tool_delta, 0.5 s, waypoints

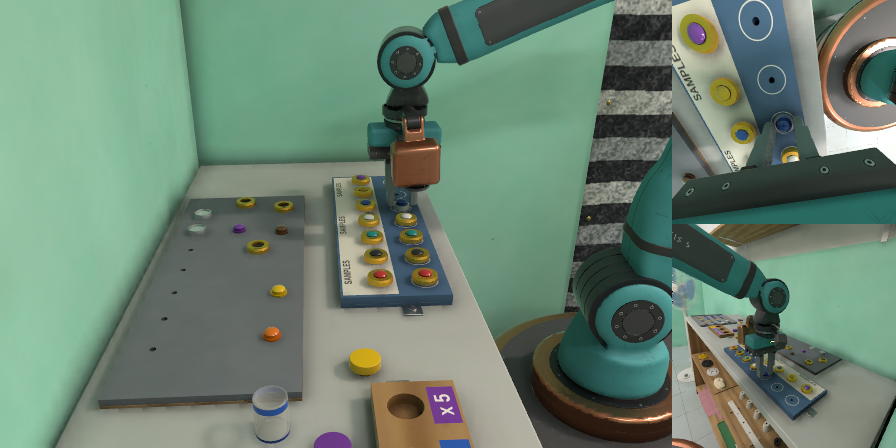R 102 378 924, 0 100 0, 100 0 3, 26. Camera 414, -1 42 91, 100 2 0

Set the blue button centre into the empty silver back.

R495490476500500500500
